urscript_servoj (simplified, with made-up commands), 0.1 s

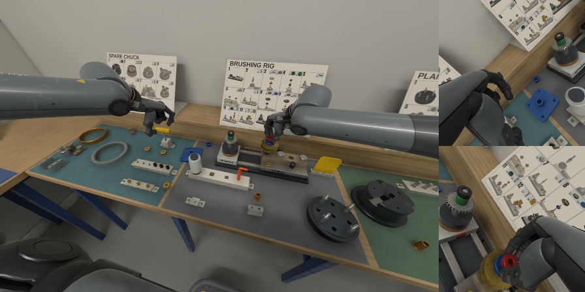R joints 96 61 -92 107 76 -47 47, 636 -63 1028, -1 -1 -100, 88 47 -1, 20, tips 16 28 123, 25 65 124, 6 65 124, -13 40 61. L joints 23 129 -21 131 105 -37 28, 499 339 1088, 0 1 -100, -98 18 0, 29, tips 17 -15 108, 27 -77 109, 6 -44 75, -13 -40 67. Torso joints 638. Base. Head 15 42. Camera 131 21 1400, 72 19 -67, 26 -97 0
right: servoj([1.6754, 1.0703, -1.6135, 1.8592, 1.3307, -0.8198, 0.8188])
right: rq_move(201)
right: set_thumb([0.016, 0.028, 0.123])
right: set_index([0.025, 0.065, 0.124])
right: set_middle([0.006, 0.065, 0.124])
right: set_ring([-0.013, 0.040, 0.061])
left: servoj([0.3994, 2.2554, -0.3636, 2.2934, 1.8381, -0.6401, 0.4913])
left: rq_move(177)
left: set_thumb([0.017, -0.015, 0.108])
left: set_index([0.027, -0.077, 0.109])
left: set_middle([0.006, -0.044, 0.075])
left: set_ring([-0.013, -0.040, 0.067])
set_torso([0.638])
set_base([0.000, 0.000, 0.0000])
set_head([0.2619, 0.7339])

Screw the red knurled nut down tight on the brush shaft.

right: servoj([1.7174, 1.0046, -1.6598, 1.8813, 1.1506, -1.0362, 1.3494])
right: rq_move(240)
right: set_thumb([0.018, 0.041, 0.120])
right: set_index([0.024, 0.058, 0.122])
right: set_middle([0.006, 0.058, 0.121])
right: set_ring([-0.013, 0.040, 0.059])
left: servoj([0.3978, 2.2538, -0.3629, 2.2917, 1.8366, -0.6401, 0.4911])
left: rq_move(176)
left: set_index([0.026, -0.078, 0.109])
left: set_middle([0.006, -0.044, 0.074])
set_base([0.000, 0.000, 0.0001])
